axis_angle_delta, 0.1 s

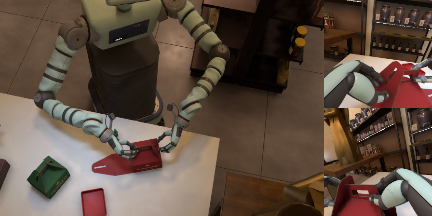R 635 -165 126, 31 84 -44, 95 -28 13, 0, tips 14 33 104, 18 44 105, 3 45 101. L 650 -67 124, -14 -78 -61, -98 19 0, 18, tips 13 -24 104, 18 -56 106, 3 -55 105. Base. Camera 1199 -360 1581, -42 22 -88, 40 92 4

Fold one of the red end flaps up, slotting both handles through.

right position: 0.0 0.1 -0.2; rotation: 0.21 0.92 0.31 0.2; thumb: 0.0 2.3 -1.1; index: -0.2 -1.7 -0.9; middle: 0.1 -0.7 -0.3
left position: -0.1 -0.5 -0.2; rotation: 0.33 0.64 -0.69 0.1; gripper: 1.8; thumb: 0.0 0.0 0.1; index: 0.0 0.1 0.0; middle: 0.0 0.0 0.0
base: 0.0 0.0 0.0
